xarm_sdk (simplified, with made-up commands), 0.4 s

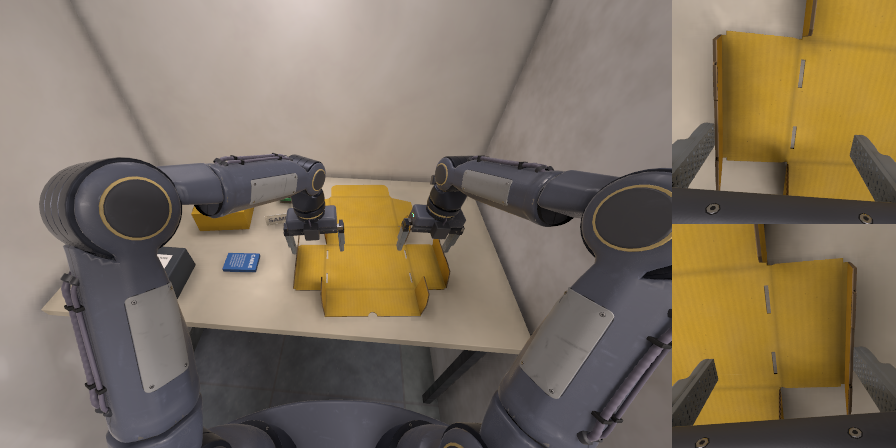R 495 -222 89, 0 8 -100, 1 -100 -8, 110. L 491 46 88, 0 -8 -100, 1 -100 8, 110. Base. Head 0 46. Camera 51 0 630, 69 0 -72, 0 -100 0
right.set_servo_cartesian([494.9, -221.8, 88.6, -175.3, -0.2, 0.6])
right.set_gripper_position(849)
left.set_servo_cartesian([491.2, 45.9, 88.3, 175.5, -0.1, 0.9])
left.set_gripper_position(849)
base.move(0.0, 0.0, 0.0)
head.move(0.0, 46.1)

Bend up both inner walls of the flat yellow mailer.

right.set_servo_cartesian([495.5, -178.3, 58.7, -170.0, 0.0, 0.5])
right.set_gripper_position(845)
left.set_servo_cartesian([492.9, 2.6, 58.1, 170.1, 0.3, 0.6])
left.set_gripper_position(850)
base.move(0.1, 0.1, 0.0)
